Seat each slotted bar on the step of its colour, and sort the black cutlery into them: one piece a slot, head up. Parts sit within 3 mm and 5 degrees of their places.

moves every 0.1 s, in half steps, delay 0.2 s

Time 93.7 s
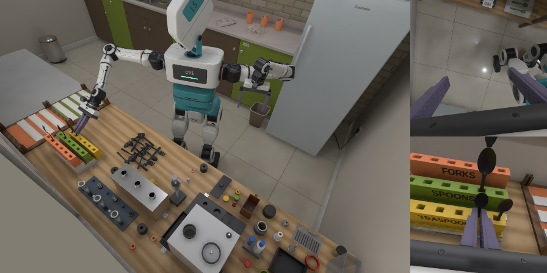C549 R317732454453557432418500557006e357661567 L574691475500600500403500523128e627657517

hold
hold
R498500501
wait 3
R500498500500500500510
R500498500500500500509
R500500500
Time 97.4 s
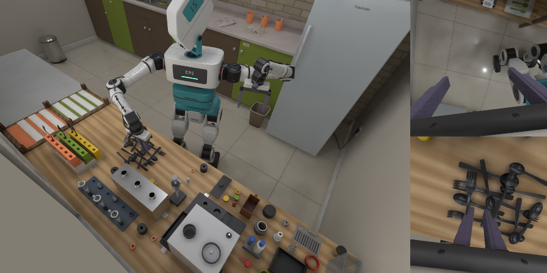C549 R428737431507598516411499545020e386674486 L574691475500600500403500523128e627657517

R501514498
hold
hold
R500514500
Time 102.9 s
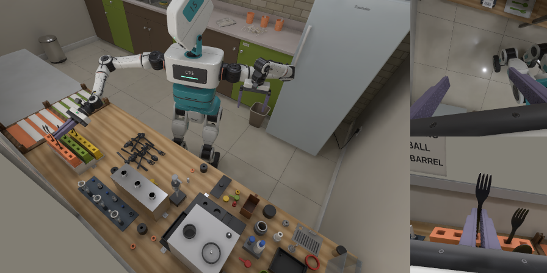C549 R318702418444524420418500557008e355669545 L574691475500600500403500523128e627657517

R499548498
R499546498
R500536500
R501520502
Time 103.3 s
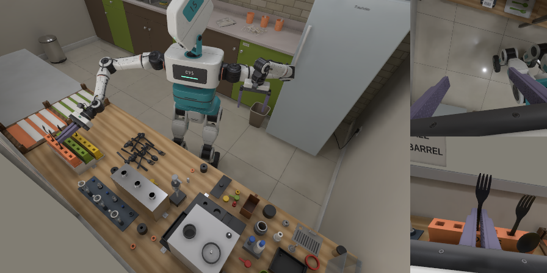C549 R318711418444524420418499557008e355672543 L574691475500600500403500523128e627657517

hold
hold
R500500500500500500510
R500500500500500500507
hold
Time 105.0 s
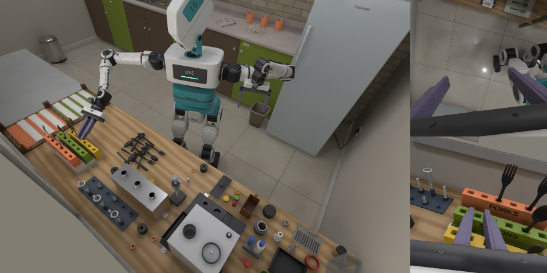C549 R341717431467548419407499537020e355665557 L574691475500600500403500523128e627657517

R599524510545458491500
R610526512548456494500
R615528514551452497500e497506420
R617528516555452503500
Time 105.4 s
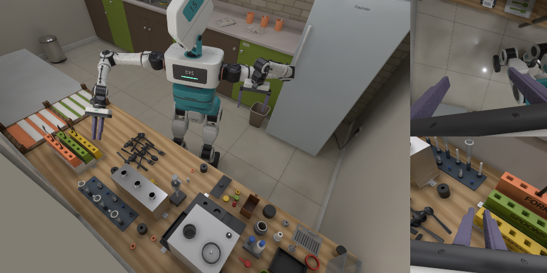C549 R361722433494574433400499508020e355665554 L574691475500600500403500523128e627657517

R617528516554452507500
R617530516554452513500
R615528516551452518500
R613526515548452521500e562498357
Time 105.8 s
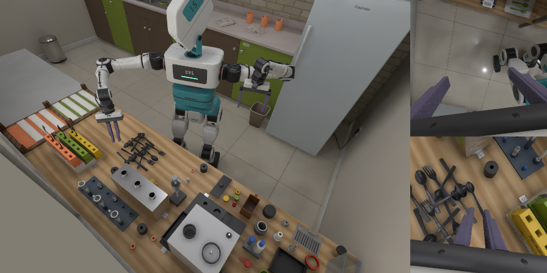C549 R387728437509594468404499471020e356666533 L574691475500600500403500523128e627657517

R613528515545454526500e581494357 Le501500502
R611528515543454531500e600498364
R608528514539456532500e618506376
R598528513532460530500e622506397 Le499502498
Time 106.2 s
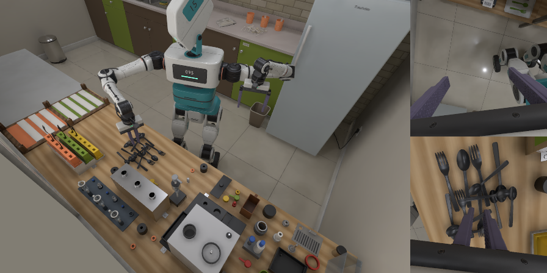C549 R412734440495600505421499438020e369666502 L574691475500600500403500523128e627656518

R583534511525466528500e618498419
R554536507514478519500e585498450
R528532502505490509500e544508479
R509522502501496502500e515510494
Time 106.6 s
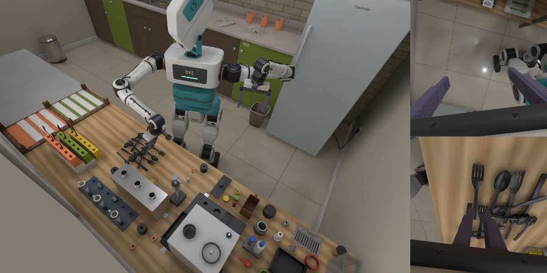C549 R432741443469592523442500419020e396667479 L574691475500600500403500523128e627657517

R502510501500498500500e502502499
R502500499
hold
hold
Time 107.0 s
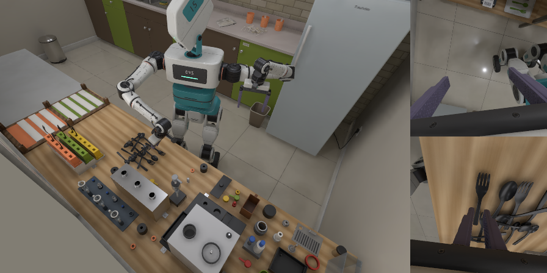C549 R434745444465591523444500417020e402668477 L574691475500600500403500523128e627657517

hold
R500516500
R500530500
R498534501
R500532500499500498480
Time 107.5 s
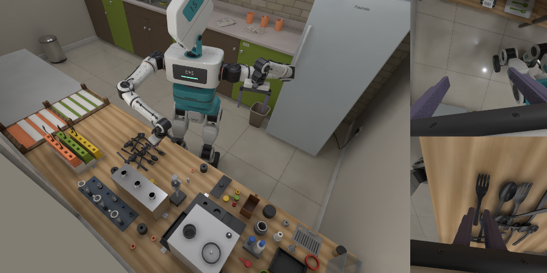C549 R434746443466591523444500417020e402668476 L574691475500600500403500523128e627657517

R500520500
hold
hold
hold
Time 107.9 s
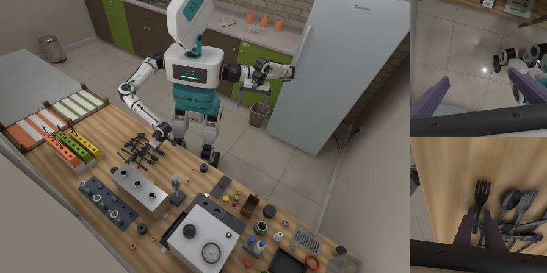C549 R434752444466591523444500417020e402672477 L574691475500600500403500523128e627657517

hold
R500498500
R500484500
R498468501500502500500
R481452499496508495500
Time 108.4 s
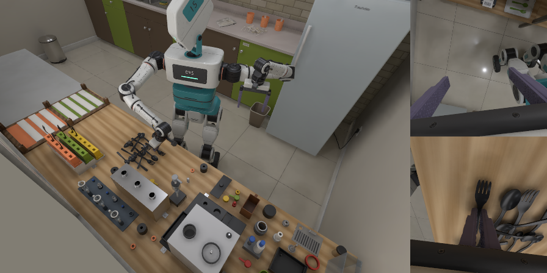C549 R434752444467591523444500417008e402672477 L574691475500600500403500523128e627657517

R457444496492516488500
R429446492484526480500
R409452489478534475500e390472578
R399458490473538472500e389478597
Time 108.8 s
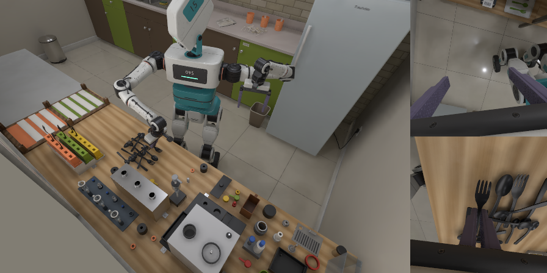C549 R429742443472594521439500421008e394667480 L574691475500600500403500523128e627657517

R397458489472540475500e402484606
R395460489469540478500
R392458488467540480500
R390458488464542484500
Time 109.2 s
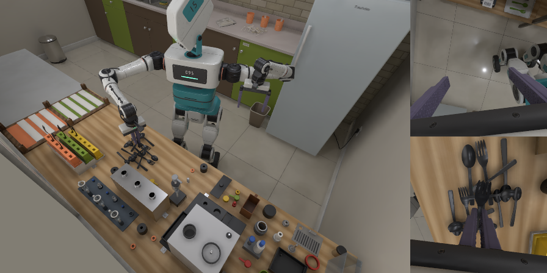C549 R408733441496600506419500441008e371662500 L574691475500600500403500523128e627657517

R388458489463542486500
R388458489459542489500
R388456489458542492500
R388456487459542495500
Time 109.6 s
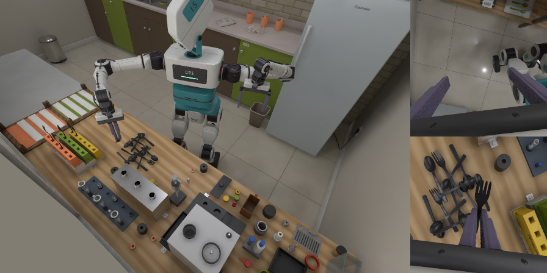C549 R384723438507597479405500469008e358662524 L574691475500600500403500523128e627657517

R388456487458542498500
R388456487457542502500
R388456489458544506500
R388458489459544510500
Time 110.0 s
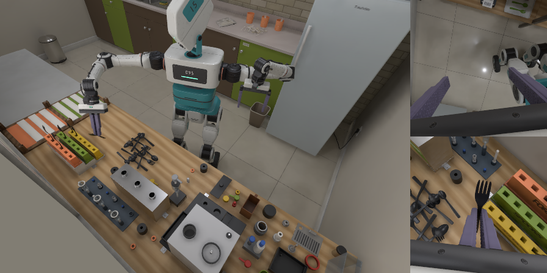C549 R359714435500585448400500501008e355662545 L574691475500600500403500523128e627657517

R388458489460542512500
R388456487461542516500
R392458488463540517500
R407472481470534517500
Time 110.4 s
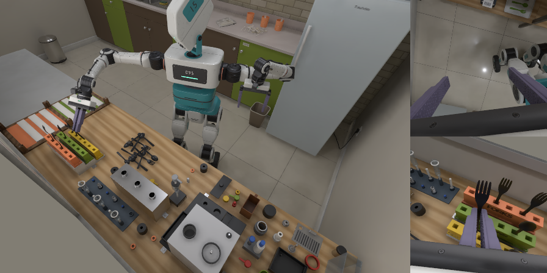C549 R334704432474564428406500533008e355662556 L574691475500600500403500523128e627657517

R424488474477526515500
R448504472488516510500e496506464
R468512476e497502470
R485506486
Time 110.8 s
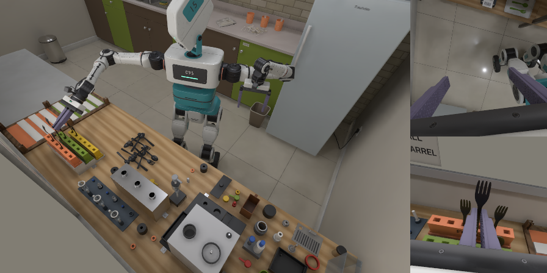C549 R314697428450543425417500556008e355664554 L574691475500600500403500523128e627657517

R496504495
hold
hold
R500500500498500501500
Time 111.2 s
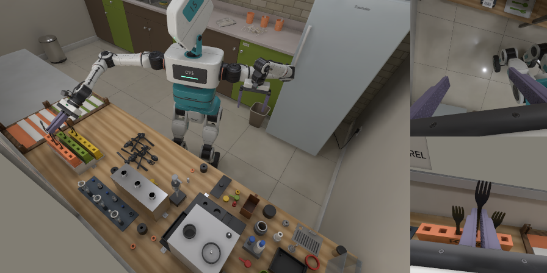C549 R309699425447541426419500558008e355664549 L574691475500600500403500523128e627657517

hold
R501504502500500500500
R502512501
R502522501
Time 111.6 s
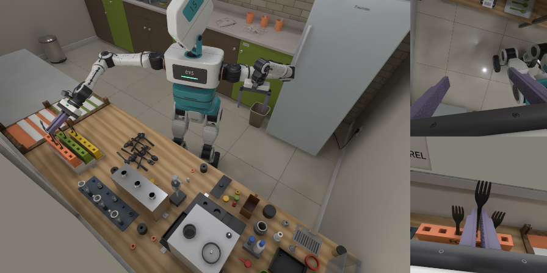C549 R309699425447540425419500558008e355664549 L574691475500600500403500523128e627657517

R502528499499500498500
R499536498
R499546498
R500548500
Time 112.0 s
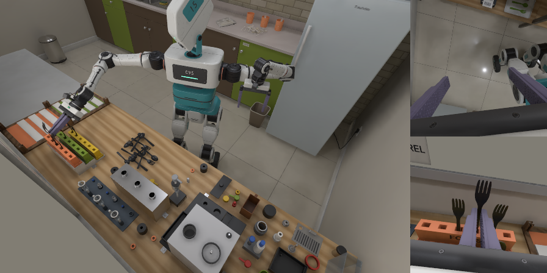C549 R310704425447540425419501558008e355665549 L574691475500600500403500523128e627657517

R500542500
R500528500
R500512500
hold
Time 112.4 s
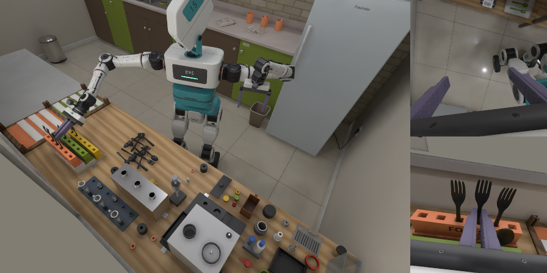C549 R310714425447540425419501558008e355667548 L574691475500600500403500523128e627657517

hold
R500500500500500500510
R500500500500500500507
hold
hold
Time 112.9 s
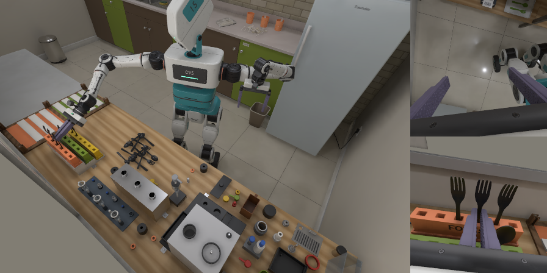C549 R310714425447540425419501558008e355668547 L574691475500600500403500523128e627657517

R504496505
R513490517
R524482533500498500500
R536478546502494499500
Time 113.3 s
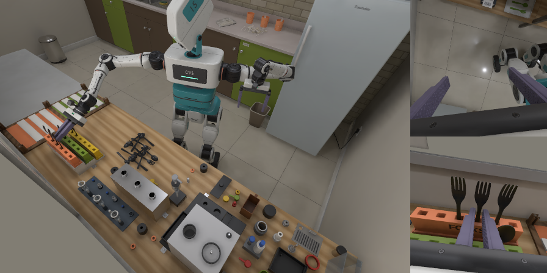C549 R310714426447540425419501558015e355667548 L574691475500600500403500523128e627657517

R546482549507486496500
R550488544511472495500
R552492537512464492505
R551494533514462492500
